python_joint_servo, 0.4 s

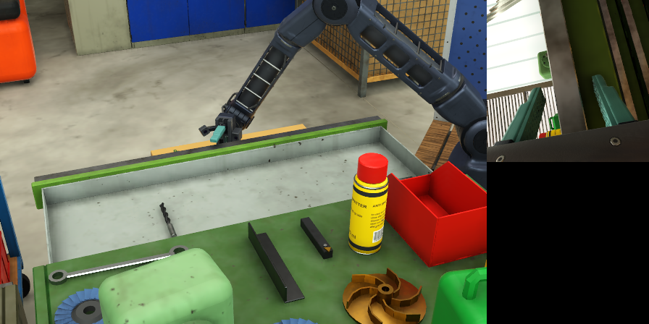R joints 71 44 -13 105 -86 -98 -59, 471 -748 47, 98 18 0, 0 0 -100, 56. Camera 1775 13 911, -76 -39 -52, -45 89 -2
arm.servo_j([1.242, 0.777, -0.225, 1.828, -1.495, -1.712, -1.023])
arm.gripper.move(0.056)

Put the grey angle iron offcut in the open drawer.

arm.servo_j([1.272, 0.784, -0.242, 1.766, -1.532, -1.746, -1.004])
